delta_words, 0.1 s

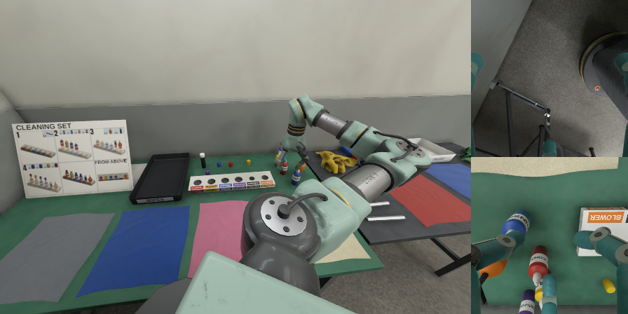R 221 413 522, 1 100 0, -91 0 41, 61, tips 0 -38 147, 33 19 146, -33 19 146. L -587 280 -217, 0 100 0, 36 0 93, 142, tips 0 82 147, 71 -41 147, -71 -41 147. Base. Head -69 35. Camera 518, 0 58 81, 100 0 0

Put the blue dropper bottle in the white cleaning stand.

R right 2 open 1t500500500i500500500m500500500 L right 0 tipaway 0 B500500500 E500500
